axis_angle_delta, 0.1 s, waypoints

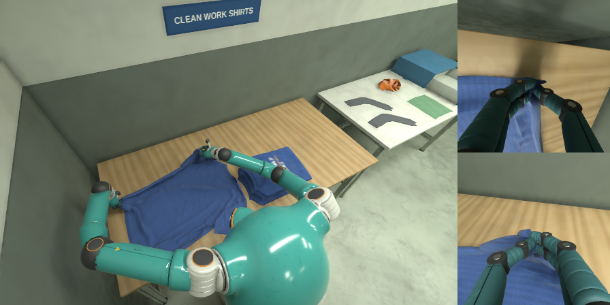R 676 -28 123, 79 22 -57, 26 -96 0, 0, tips 0 -5 146, 12 1 147, -12 6 147. L 588 480 80, 30 0 -95, 95 3 30, 0, tips 0 7 146, 12 -4 148, -12 -5 147. Base. Camera -116 265 1099, 55 -34 -76, -48 -88 4

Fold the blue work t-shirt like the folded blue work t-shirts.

right position: -4.9 -0.7 -1.0; rotation: 0.11 -0.17 -0.98 2.1; thumb: 0.0 2.9 -1.9; index: 0.0 -2.2 -1.3; middle: 0.0 -2.4 -1.3
left position: -2.5 -0.4 -0.5; rotation: -0.64 -0.25 0.73 0.3; thumb: 0.0 -3.0 -1.9; index: 0.0 2.5 -1.5; middle: 0.0 2.2 -1.2
base: -0.1 0.0 0.0
